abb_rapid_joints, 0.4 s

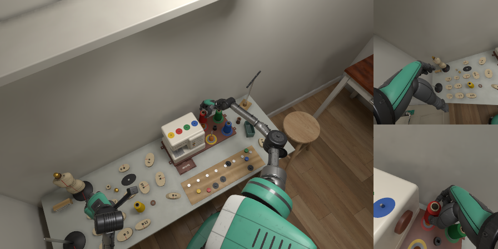R joints 48 70 -46 66 94 -44 12, 577 -515 191, 14 39 -91, 94 -35 -1, 23, tips 14 20 124, 15 71 125, 6 45 63, -10 43 56, -22 42 51. L joints 111 42 -50 94 75 -116 42, 463 205 617, 0 0 -100, -100 0 0, 96, tips 15 12 123, 21 -106 124, 4 -106 125, -13 -107 122, -28 -104 102. Torso joints 296. Base. Camera 122 141 1507, 32 -35 -88, -78 -63 -4
T_ROB_R: MoveAbsJ [47.9,69.6,-45.6,65.8,94.0,-43.7,11.6], vmax, fine, tool0;
T_ROB_R: g_MoveTo 22.8;
T_ROB_R: Set_thumb [14.3,20.3,124.0];
T_ROB_R: Set_index [14.6,71.5,124.9];
T_ROB_R: Set_middle [6.2,44.8,62.8];
T_ROB_R: Set_ring [-10.0,42.9,55.8];
T_ROB_R: Set_little [-21.7,41.7,50.6];
T_ROB_L: MoveAbsJ [110.5,42.5,-50.2,93.6,75.0,-115.5,42.4], vmax, fine, tool0;
T_ROB_L: g_MoveTo 96.0;
T_ROB_L: Set_thumb [15.0,12.0,123.1];
T_ROB_L: Set_index [21.1,-105.7,124.2];
T_ROB_L: Set_middle [4.0,-106.2,125.3];
T_ROB_L: Set_ring [-12.5,-106.9,121.5];
T_ROB_L: Set_little [-28.1,-104.4,102.2];
Set_torso [296.3];
Set_base [0.0,0.0,0.0];

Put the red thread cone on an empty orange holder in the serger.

T_ROB_R: MoveAbsJ [44.2,65.2,-45.2,60.6,95.6,-39.3,6.4], vmax, fine, tool0;
T_ROB_R: g_MoveTo 7.4;
T_ROB_R: Set_thumb [16.1,40.5,119.1];
T_ROB_R: Set_index [17.3,52.5,119.9];
T_ROB_R: Set_middle [6.2,44.8,62.7];
T_ROB_R: Set_ring [-10.1,43.1,55.6];
T_ROB_R: Set_little [-21.3,41.7,50.5];
T_ROB_L: MoveAbsJ [110.5,42.5,-50.2,93.7,75.1,-115.5,42.4], vmax, fine, tool0;
Set_base [0.1,0.1,0.0];
